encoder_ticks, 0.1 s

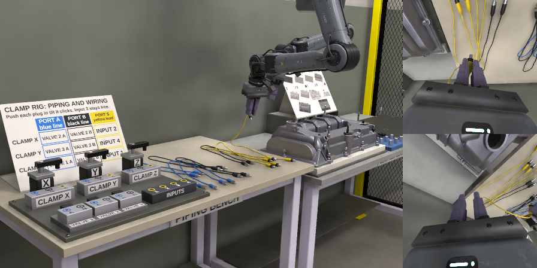R joints -38 36 -32 131 8 -69 21, 183 -174 224, 22 7 -97, -31 95 0, 20. L joints -26 15 -31 117 -7 -74 -9, 243 69 193, 16 -18 -97, 76 65 0, 12. Torso joints 771. Base. Camera 9 1984 537, 22 -95 -22, -97 -23 2
1615,2458,1682,3542,2136,1260,2292,20,1754,2217,1693,3377,1970,1208,1945,12,771,0,0,2048

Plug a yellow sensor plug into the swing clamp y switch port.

1618,2459,1679,3541,2140,1259,2291,20,1752,2215,1697,3378,1967,1209,1944,0,771,2,55,1989
